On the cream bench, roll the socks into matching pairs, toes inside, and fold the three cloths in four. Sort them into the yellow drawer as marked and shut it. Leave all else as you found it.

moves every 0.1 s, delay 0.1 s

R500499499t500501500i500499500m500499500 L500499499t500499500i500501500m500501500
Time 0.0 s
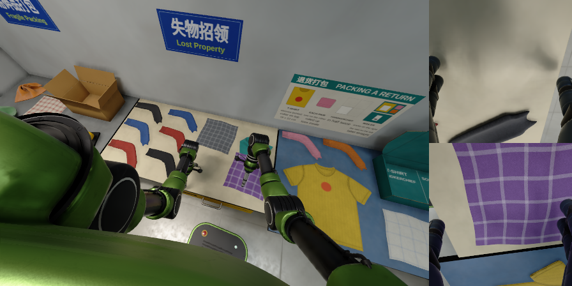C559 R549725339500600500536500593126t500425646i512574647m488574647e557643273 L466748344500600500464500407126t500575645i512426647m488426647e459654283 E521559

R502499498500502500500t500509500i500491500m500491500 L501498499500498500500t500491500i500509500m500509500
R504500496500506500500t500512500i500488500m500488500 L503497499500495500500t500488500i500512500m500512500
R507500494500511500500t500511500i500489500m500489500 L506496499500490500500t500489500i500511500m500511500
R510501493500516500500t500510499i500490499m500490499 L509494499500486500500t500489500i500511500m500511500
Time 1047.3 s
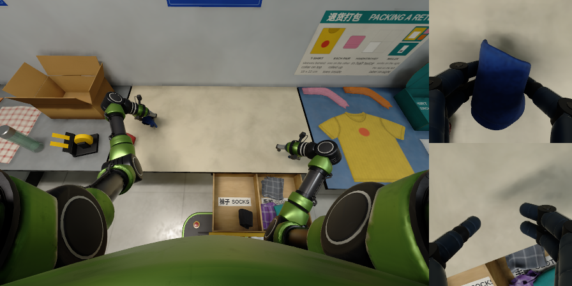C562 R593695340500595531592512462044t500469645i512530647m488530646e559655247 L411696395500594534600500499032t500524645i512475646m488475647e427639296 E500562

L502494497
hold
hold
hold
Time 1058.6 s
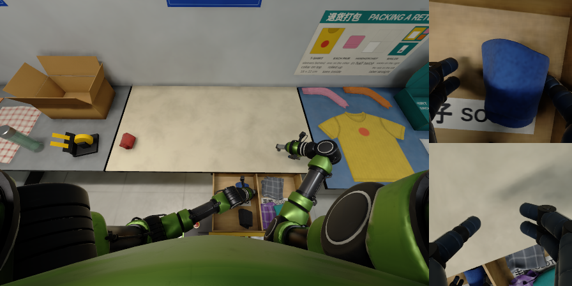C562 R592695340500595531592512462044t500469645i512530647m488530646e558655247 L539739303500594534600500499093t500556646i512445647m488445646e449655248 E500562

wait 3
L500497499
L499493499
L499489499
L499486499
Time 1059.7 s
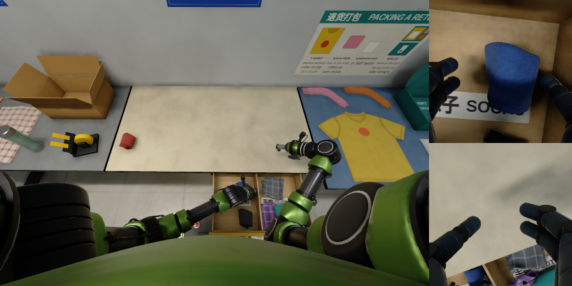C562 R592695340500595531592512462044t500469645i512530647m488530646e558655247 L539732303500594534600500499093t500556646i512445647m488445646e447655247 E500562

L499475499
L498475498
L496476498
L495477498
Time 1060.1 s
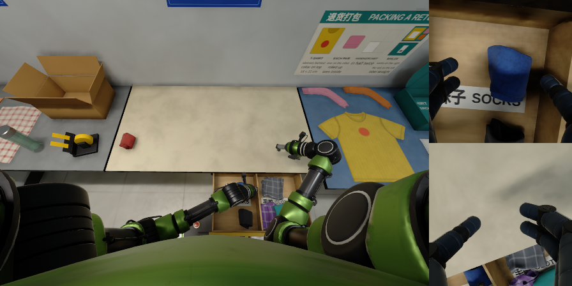C562 R592695340500595531592512462044t500469645i512530647m488530646e558655247 L539723303500594534600500499093t500556646i512445647m488445646e445655246 E500562

L494481498
L494485498
L495491498
hold
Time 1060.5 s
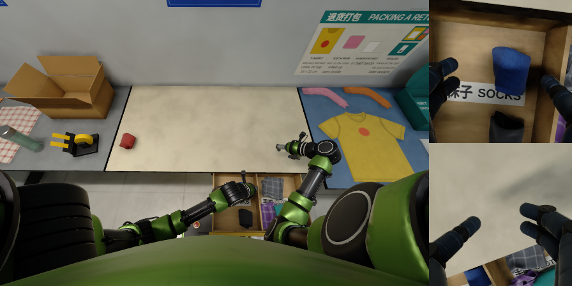C562 R592695340500595531592512462044t500469645i512530647m488530646e558655247 L537717302500594534600500499093t500556646i512445647m488445646e443655245 E500562

L499498499
hold
hold
L495490500t500504500i500496500m500496500
L489481500
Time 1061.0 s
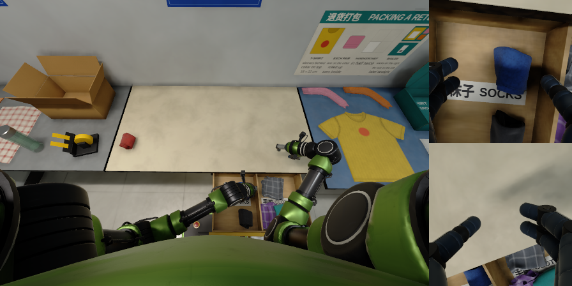C562 R592695340500595531592512462044t500469645i512530647m488530646e558655247 L536716302500594534600500499094t500556646i512445647m488445646e442655244 E500562

L480468502m500496500
L472460504
L463460509
L456467515500499501500
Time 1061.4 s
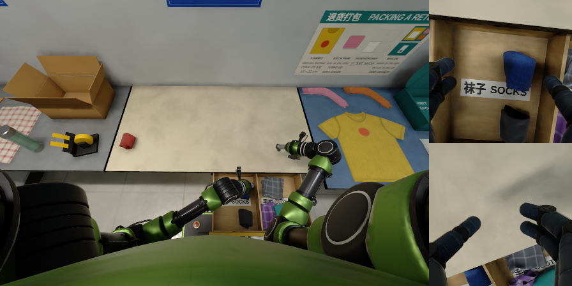C562 R592695340500595531592512462044t500469645i512530647m488530646e558655247 L529705304501594534600500499101t500560646i512441647m488441647e438655242 E500562

L452478521499499502500
L450487525
L449492527499500502500
L449494527499500502500
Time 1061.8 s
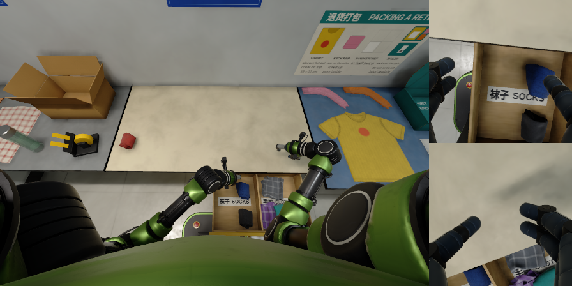C562 R593695340500595531592512462044t500469645i512530647m488530646e559655247 L513697311499594533600501500101t500560646i512441647m488441647e433653235 E500562

L449495527
L449495528500500502500
L449495528500500503500
L448495528499500503500
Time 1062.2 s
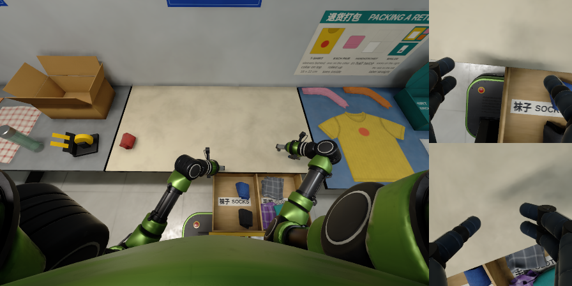C562 R593695341500595531592512462044t500469645i512530647m488530646e559655247 L495696321498595532600502499101t500560646i512441647m488441647e437653229 E500562

L448494528
L448495528499500502500
L449495528499500503500
L449495528
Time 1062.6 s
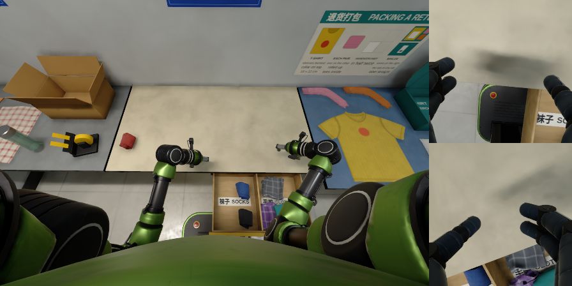C562 R592695340500595531592512462044t500469645i512530647m488530646e559655247 L476694332496595531600504499101t500560646i512441647m488441647e444654230 E500562

L448495527499500503500
L446496525
L446497522
L445499520499499502500
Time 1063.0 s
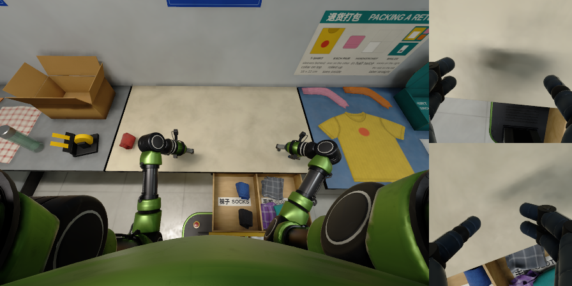C562 R592695340500595531592512462044t500469645i512530647m488530646e558655247 L458692341494595530600506498101t500560646i512441647m488441647e448655239 E500562

L444499518
L443500517
L443500516500500502500
L444500515
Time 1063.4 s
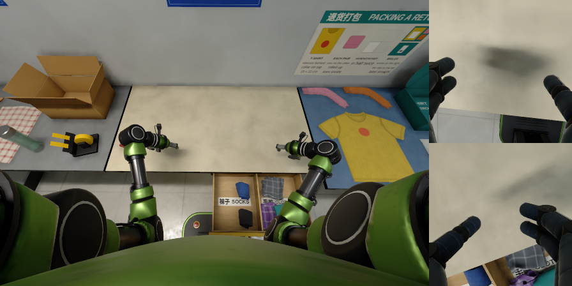C562 R593695340500595531592512462044t500469645i512530647m488530646e559655247 L438692348493595529600507499101t500560646i512441647m488441647e447655249 E500562

L444500515
L443500515499500501500
L443500515
L443500515
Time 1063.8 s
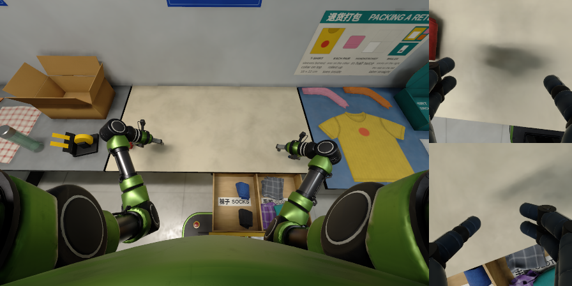C562 R593695340500595531592512462044t500469645i512530647m488530646e559655247 L418693354493595529600508498101t500560646i512441647m488441647e442654260 E500562

L444500515500500502500
L444500515
L444500515499500502500
L445500515
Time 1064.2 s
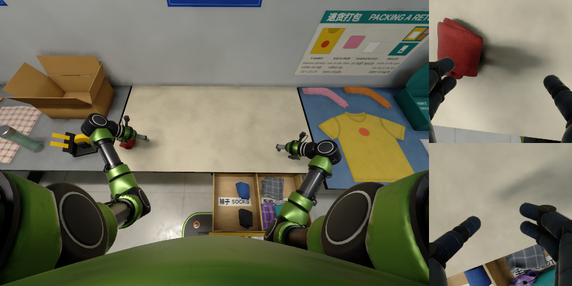C562 R593695340500595531592512462044t500469645i512530647m488530646e559655247 L399693359492595528600509498101t500560646i512441647m488441647e433651271 E500562

L453500512
L464499509
L480499505
L491498502
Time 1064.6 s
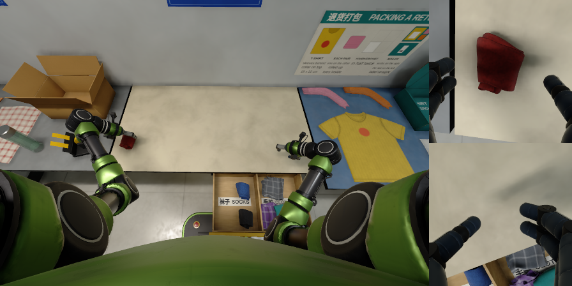C562 R593695340500595531592512462044t500469645i512530647m488530646e559655247 L383693364491596527600510498101t500560646i512441647m488441647e423646280 E500562

hold
hold
hold
hold
hold
